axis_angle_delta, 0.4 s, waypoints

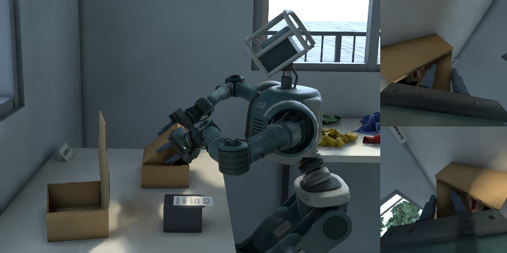R 461 -159 120, 73 47 -51, -60 8 -79, 37. L 453 82 119, 73 -45 -52, 61 9 79, 37. Base. Camera 370 2028 668, 0 -97 -22, -100 0 1

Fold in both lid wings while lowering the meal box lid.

right position: 0.1 -0.9 0.3; rotation: -0.36 0.79 -0.50 0.2; gripper: 3.6
left position: 0.1 0.0 -0.1; rotation: 0.33 0.92 0.23 0.4; gripper: 3.6
base: 0.0 0.0 0.0
